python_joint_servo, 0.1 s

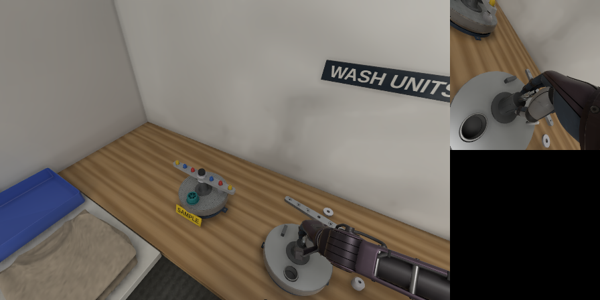R joints 75 31 -106 108 32 -55 72, 481 -8 124, 1 0 -100, 89 46 0, 21, tips 12 21 104, 19 56 105, 8 53 104, -9 36 47, -18 35 43. Torso joints 762. Base. Camera 127 39 694, 66 41 -63, 52 -85 0
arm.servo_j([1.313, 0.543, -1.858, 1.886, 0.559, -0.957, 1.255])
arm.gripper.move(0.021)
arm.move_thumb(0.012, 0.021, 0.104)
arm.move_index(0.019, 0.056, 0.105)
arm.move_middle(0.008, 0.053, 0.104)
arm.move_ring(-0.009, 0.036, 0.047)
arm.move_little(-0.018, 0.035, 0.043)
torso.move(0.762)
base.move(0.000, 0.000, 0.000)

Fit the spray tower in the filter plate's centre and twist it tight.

arm.servo_j([1.285, 0.511, -1.829, 1.900, 0.537, -1.071, 1.367])
arm.gripper.move(0.005)
arm.move_thumb(0.024, 0.065, 0.078)
arm.move_index(0.016, 0.029, 0.093)
arm.move_middle(0.005, 0.036, 0.096)
base.move(0.000, 0.000, 0.001)
